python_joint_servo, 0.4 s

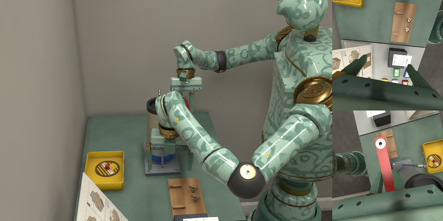R joints 64 23 -52 105 121 -126 13, 434 -43 280, -6 34 -94, 98 19 0, 25. L joints 65 48 -52 106 127 -139 15, 463 272 268, 0 0 -100, -100 -7 0, 110. Torso joints 371. Base. Camera 372 1229 1043, 9 -85 -52, -99 -11 1
right.servo_j([1.115, 0.393, -0.914, 1.828, 2.107, -2.202, 0.234])
right.gripper.move(0.025)
left.servo_j([1.137, 0.843, -0.908, 1.848, 2.218, -2.422, 0.270])
left.gripper.move(0.110)
torso.move(0.371)
base.move(0.000, 0.000, 0.000)

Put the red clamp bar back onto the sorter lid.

right.servo_j([1.154, 0.427, -0.899, 1.792, 2.162, -2.217, 0.199])
right.gripper.move(0.015)
